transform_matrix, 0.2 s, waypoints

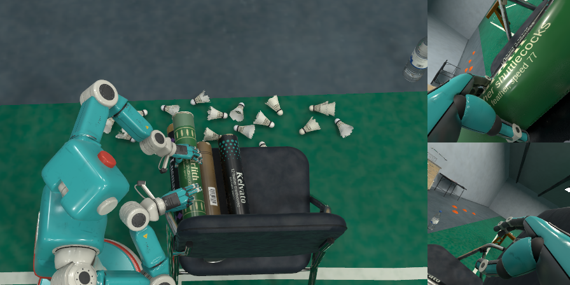R 357 77 781, 52 48 -71, 79 3 61, 41, tips 10 5 82, 16 56 83, 5 56 83, -6 26 43, -14 26 40. L 359 277 527, 16 -6 -98, -98 -9 -16, 63, tips 9 9 81, 14 -69 82, 3 -66 84, -9 -67 81, -18 -70 66. Camera 355 -480 2087, 5 47 -88, 100 -6 2
right matrix: -0.313 0.793 0.523 0.357 0.878 0.032 0.477 0.077 0.362 0.609 -0.706 0.781; gripper: 0.041; thumb: 0.010 0.005 0.082; index: 0.016 0.056 0.083; middle: 0.005 0.056 0.083; ring: -0.006 0.026 0.043; little: -0.014 0.026 0.040
left matrix: 0.077 -0.983 0.164 0.359 -0.994 -0.089 -0.064 0.277 0.078 -0.158 -0.984 0.527; gripper: 0.063; thumb: 0.009 0.009 0.081; index: 0.014 -0.069 0.082; middle: 0.003 -0.066 0.084; ring: -0.009 -0.067 0.081; little: -0.018 -0.070 0.066

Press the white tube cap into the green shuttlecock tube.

right matrix: -0.312 0.793 0.522 0.357 0.878 0.032 0.477 0.077 0.362 0.608 -0.707 0.781
left matrix: 0.077 -0.983 0.164 0.360 -0.994 -0.088 -0.064 0.278 0.077 -0.158 -0.984 0.527; gripper: 0.051; thumb: 0.007 -0.011 0.084; index: 0.014 -0.063 0.084; middle: 0.003 -0.057 0.084; ring: -0.008 -0.061 0.082; little: -0.018 -0.069 0.067
